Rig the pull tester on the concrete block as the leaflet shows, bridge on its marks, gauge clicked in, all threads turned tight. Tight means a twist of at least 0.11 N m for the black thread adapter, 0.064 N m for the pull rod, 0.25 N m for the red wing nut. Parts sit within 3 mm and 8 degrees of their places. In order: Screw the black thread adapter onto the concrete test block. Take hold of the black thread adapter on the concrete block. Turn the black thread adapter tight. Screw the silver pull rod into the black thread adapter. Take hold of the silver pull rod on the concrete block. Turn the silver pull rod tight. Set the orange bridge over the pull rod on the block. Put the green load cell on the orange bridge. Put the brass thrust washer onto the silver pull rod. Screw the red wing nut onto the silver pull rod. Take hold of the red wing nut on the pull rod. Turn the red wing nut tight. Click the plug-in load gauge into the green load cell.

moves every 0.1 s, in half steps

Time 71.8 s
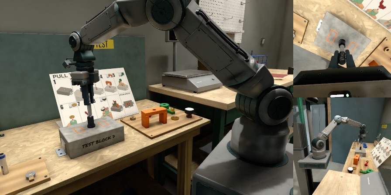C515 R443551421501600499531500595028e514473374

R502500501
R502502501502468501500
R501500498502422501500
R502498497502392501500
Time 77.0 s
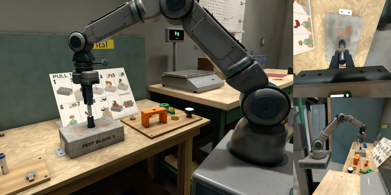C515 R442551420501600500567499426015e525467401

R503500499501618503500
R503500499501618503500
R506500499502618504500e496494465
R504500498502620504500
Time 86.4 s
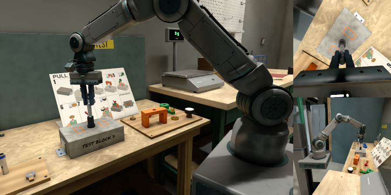C515 R442552421500600500404500527015e519468386

R502500497501618503500
R502500497501618503500e489508465
R500500496501618503500
R499500497501618503500
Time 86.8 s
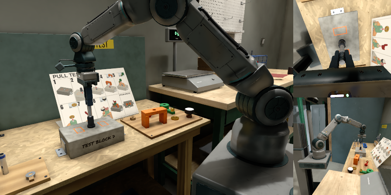C515 R443552421501600500456501590015e517470380

R499500497501618503500
R499500497501618503500
R499500497501596503500
R498500499502552501500
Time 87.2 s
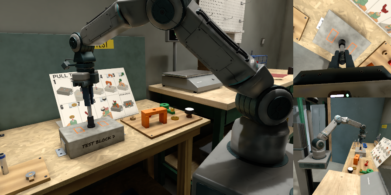C515 R443552421501600500527500596015e515473375

hold
hold
R500498500502500501513
hold
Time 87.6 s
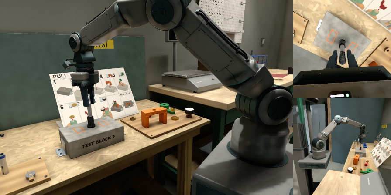C515 R442552421501600500530500595028e514473374

R500500500
hold
R500502500500494500500
R500500500500456500500
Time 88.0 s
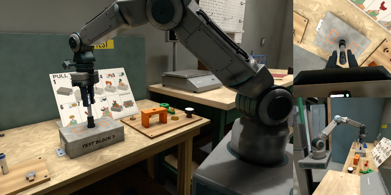C515 R442552420500600500526500597028e514473374

R502500501500414500500
R501498503500388500500
R500498500500382500500
R500500500501382498500
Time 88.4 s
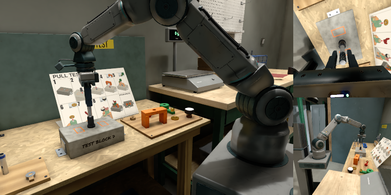C515 R442552421500600500460500592028e517470379

R502500501501382498500
R500498500500382500500
R500500500500382500500
R500500500500382500500
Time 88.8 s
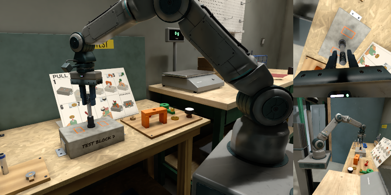C515 R442552420500600500402500522028e519468384

R500500500501382498500
R500500500501382498500
R500500500501382498500
R500498500501382498500
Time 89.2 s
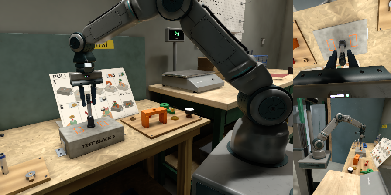C515 R442552420500600500413500451028e521467390

R502498501501382498500
R500500500501382498500
R500500500501384498500
R500500500499384497500e505500519
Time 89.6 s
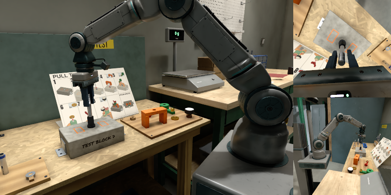C515 R442552420500600501488501401028e523467395

R500500500499382497500
R500500500501382498500
R502500501500382500500
R502500501500382500500
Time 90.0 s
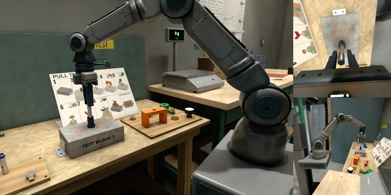C515 R443552420500600500566500425028e525467399

R500500500501382498500
R498500499501382498500
R500500500501382498500
R502500501501382498500
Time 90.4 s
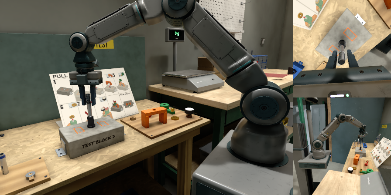C515 R443552420500600500600500499028e526468405

R501500498501382498500
R501500498499382497500
R500500500499382497500
R499500502501382498500
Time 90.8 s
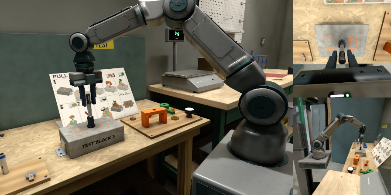C515 R443552420500600500568500574028e527469411

R500502500500388500500
R501500498500424500500
R502500501500468500500
hold
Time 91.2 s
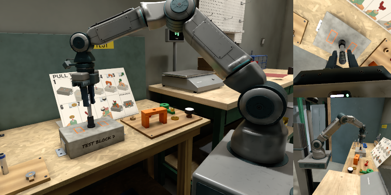C515 R443552420500600500529500596028e528471415

hold
R500500500500500500472
hold
hold
